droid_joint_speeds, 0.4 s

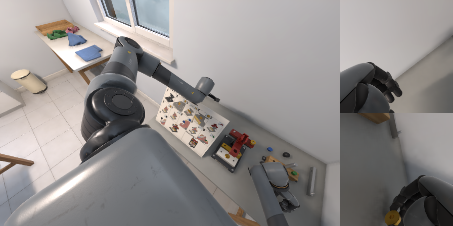R joints 20 24 -45 70 -2 -105 86, 469 -321 813, -49 -28 -82, 49 -87 0, 18, tips 16 29 123, 25 67 125, 6 61 123, -13 42 57. L joints 58 75 -89 111 32 -64 91, 576 321 976, -7 18 -98, -94 -34 1, 35, tips 16 -21 124, 26 -72 125, 6 -73 125, -13 -40 67. Torso joints 791. Base. Head 50 55. Camera 96 55 1535, 37 44 -82, 77 -64 0

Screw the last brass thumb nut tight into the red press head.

[-0.42, 0.25, 0.16, 0.64, -0.17, 0.39, 0.27, 0.97, 0.001, 0.012, -0.006, 0.000, -0.005, -0.003, 0.000, -0.004, 0.000, 0.000, 0.003, -0.003, 0.00, 0.00, 0.00, 0.01, 0.00, 0.00, 0.00, 0.64, 0.000, 0.000, 0.000, 0.000, 0.000, 0.000, 0.000, 0.000, 0.000, 0.000, 0.000, 0.000, -0.001, 0.000, 0.000, 0.000, 0.00, 0.00]
